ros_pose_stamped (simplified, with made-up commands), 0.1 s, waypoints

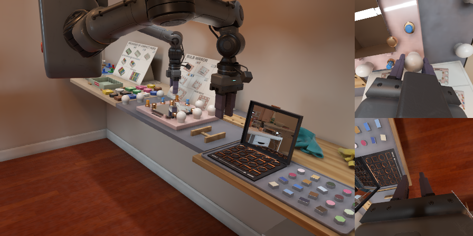R 430 -370 242, 0 0 -100, -95 -32 0, 30. L 534 458 95, 0 0 -100, 1 100 0, 46. Base. Camera -5 -1192 543, 31 89 -33, 95 -31 5
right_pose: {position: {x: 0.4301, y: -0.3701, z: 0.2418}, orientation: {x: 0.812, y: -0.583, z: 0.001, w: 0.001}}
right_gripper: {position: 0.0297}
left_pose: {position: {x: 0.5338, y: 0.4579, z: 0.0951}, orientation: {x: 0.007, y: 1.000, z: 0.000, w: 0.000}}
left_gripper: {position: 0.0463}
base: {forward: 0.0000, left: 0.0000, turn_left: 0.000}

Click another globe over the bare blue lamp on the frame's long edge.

right_pose: {position: {x: 0.4303, y: -0.3706, z: 0.2415}, orientation: {x: 0.812, y: -0.583, z: 0.002, w: 0.000}}
left_pose: {position: {x: 0.5632, y: 0.4201, z: 0.1031}, orientation: {x: 0.011, y: 1.000, z: 0.000, w: 0.000}}
left_gripper: {position: 0.0365}
base: {forward: 0.0000, left: 0.0003, turn_left: 0.000}
